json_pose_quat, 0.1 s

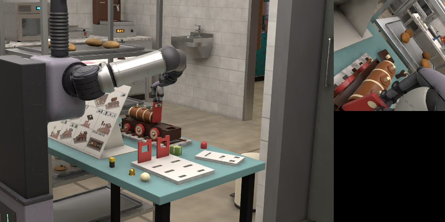R 522 30 166, -1 4 -100, -6 100 4, 2, tips 13 27 105, 20 42 105, 6 43 105, -9 36 47. Base. Camera -836 -1593 615, 64 73 -22, 76 -65 2
{"arm": {"position": [0.522, 0.030, 0.166], "rotation": [0.004, 0.030, -0.999, -0.019], "gripper": 0.002, "thumb": [0.013, 0.027, 0.105], "index": [0.020, 0.042, 0.105], "middle": [0.006, 0.043, 0.105], "ring": [-0.009, 0.036, 0.047]}, "base": [0.000, 0.000, 0.000]}

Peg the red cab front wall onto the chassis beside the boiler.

{"arm": {"position": [0.522, 0.033, 0.159], "rotation": [0.001, 0.031, -0.999, -0.021], "gripper": 0.000, "thumb": [0.014, 0.040, 0.101], "index": [0.019, 0.037, 0.103], "middle": [0.005, 0.037, 0.103]}}
